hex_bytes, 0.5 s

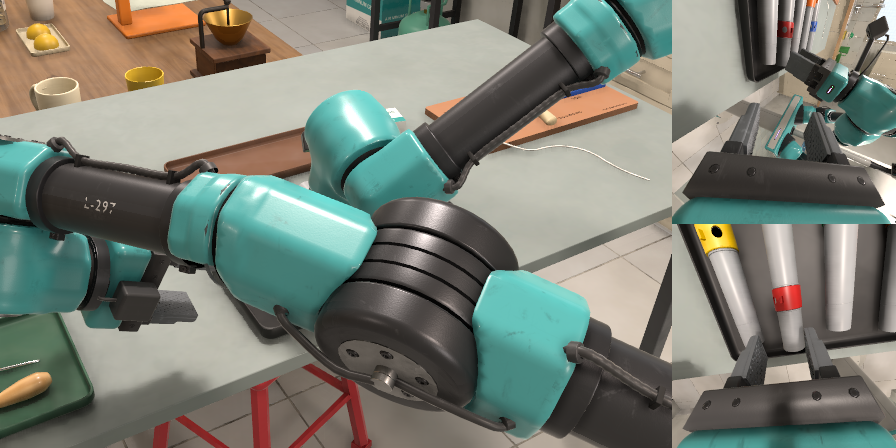R 0 548 714, -15 96 25, 87 0 50, 48. L -134 496 603, 77 45 46, 43 -89 14, 56. Camera 616, 1 57 82, 100 -2 0

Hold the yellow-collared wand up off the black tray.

8F75BC7D3836AAD77F7E280080080080080080067C
